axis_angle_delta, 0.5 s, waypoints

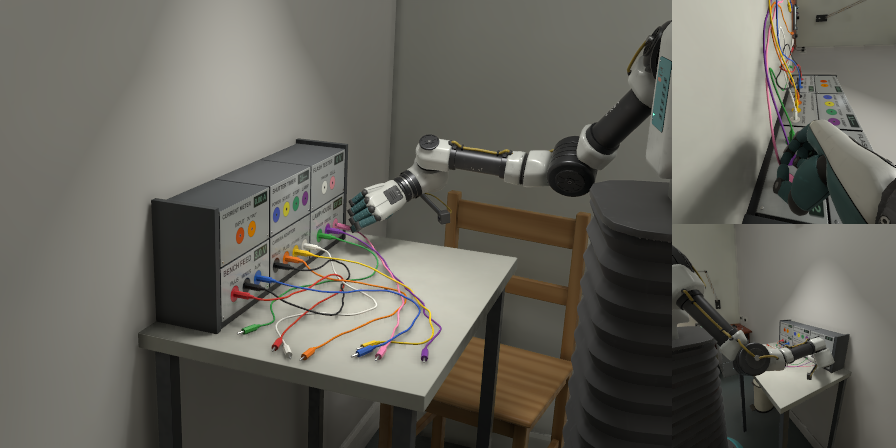R 601 -376 46, 78 -7 -63, 20 97 14, 0, tips 18 38 106, 19 50 108, 6 43 75, -10 40 66, -21 39 59. Base. Camera 367 1391 621, 14 -94 -30, -99 -16 2

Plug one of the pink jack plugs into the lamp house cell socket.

position: 1.5 -0.4 0.4; rotation: 0.45 -0.56 -0.69 0.3; thumb: 0.1 1.1 -0.6; index: 0.2 -1.1 -0.7; middle: 0.0 0.0 -0.4; ring: 0.0 0.0 -0.4; little: 0.1 0.0 -0.3
base: 0.0 -0.1 0.0
